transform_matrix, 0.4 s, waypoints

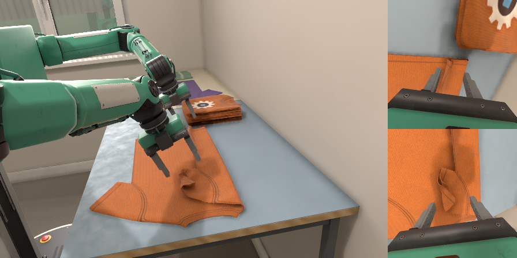R 532 -297 73, 37 -2 -93, 93 -7 37, 79. L 609 29 68, 36 -2 -93, 93 -6 36, 51. Base. Camera 461 -898 428, 17 90 -40, 97 -22 -9
right matrix: 0.071 0.928 0.366 0.532 0.997 -0.067 -0.023 -0.297 0.003 0.367 -0.930 0.073; gripper: 0.079
left matrix: 0.063 0.931 0.359 0.609 0.998 -0.061 -0.019 0.029 0.004 0.359 -0.933 0.068; gripper: 0.051
base: 0.000 0.000 0.000

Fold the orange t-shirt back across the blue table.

right matrix: 0.072 0.990 0.122 0.543 0.997 -0.072 -0.004 -0.301 0.005 0.122 -0.993 0.058; gripper: 0.089
left matrix: 0.065 0.992 0.108 0.618 0.998 -0.065 -0.007 0.027 0.000 0.108 -0.994 0.054
